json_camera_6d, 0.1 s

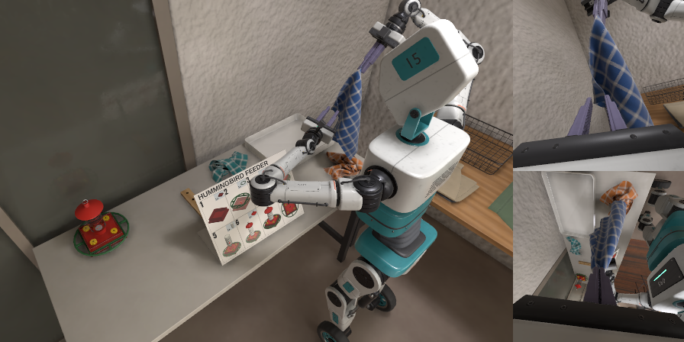R 414 -399 1287, -55 76 36, 57 65 -51, 2. L 321 -251 1398, 52 -62 58, 84 49 -23, 30. Base. Camera 1120, 0 -72 -69
{"right": {"position": [0.414, -0.399, 1.287], "rotation": [0.614, 0.076, 0.786, 0.567, 0.651, -0.505], "gripper": 0.002}, "left": {"position": [0.321, -0.251, 1.398], "rotation": [0.143, -0.607, -0.782, 0.839, 0.493, -0.229], "gripper": 0.030}, "base": [0.000, 0.000, 0.000]}

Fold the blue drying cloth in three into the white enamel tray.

{"right": {"position": [0.414, -0.400, 1.287], "rotation": [0.613, 0.077, 0.786, 0.566, 0.651, -0.505], "gripper": 0.000}, "left": {"position": [0.326, -0.258, 1.405], "rotation": [0.145, -0.609, -0.780, 0.840, 0.492, -0.229], "gripper": 0.030}, "base": [0.000, 0.000, 0.001]}
